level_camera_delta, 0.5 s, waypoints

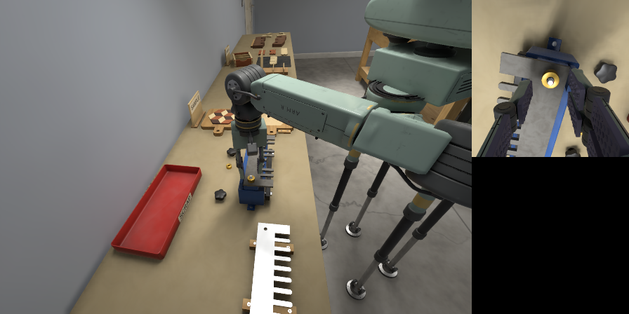R 9 421 442, 0 100 0, -100 0 -6, 38. Base. Camera 565, -5 65 76, 100 8 0

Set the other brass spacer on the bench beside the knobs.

R500528500500500500500
